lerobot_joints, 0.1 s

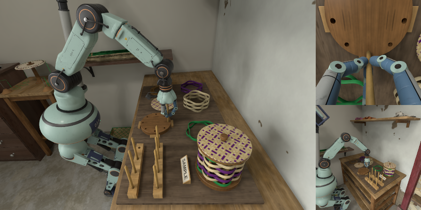R joints 11 28 95 3 46 -73, 496 -100 87, 1 0 -100, 50 87 1, 5, tips 0 -9 146, 10 5 147, -10 5 146. Torso joints 177. Base. Camera 509 -745 591, -8 82 -56, 100 3 -9
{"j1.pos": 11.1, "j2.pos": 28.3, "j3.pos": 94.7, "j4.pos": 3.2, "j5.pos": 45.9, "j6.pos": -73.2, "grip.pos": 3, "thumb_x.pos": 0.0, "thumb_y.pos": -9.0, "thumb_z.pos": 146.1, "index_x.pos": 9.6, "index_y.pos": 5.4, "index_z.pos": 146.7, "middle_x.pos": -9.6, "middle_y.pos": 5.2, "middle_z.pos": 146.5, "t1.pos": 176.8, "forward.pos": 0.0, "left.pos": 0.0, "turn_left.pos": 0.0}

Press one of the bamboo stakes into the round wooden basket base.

{"j1.pos": 11.1, "j2.pos": 28.4, "j3.pos": 94.8, "j4.pos": 3.2, "j5.pos": 45.7, "j6.pos": -73.1, "grip.pos": 0, "thumb_x.pos": 0.0, "thumb_y.pos": -0.7, "thumb_z.pos": 141.5, "index_x.pos": -2.2, "index_y.pos": -1.3, "index_z.pos": 140.2, "middle_x.pos": 1.6, "middle_y.pos": -1.5, "middle_z.pos": 139.3, "t1.pos": 176.8, "forward.pos": 0.1, "left.pos": 0.0, "turn_left.pos": 0.0}
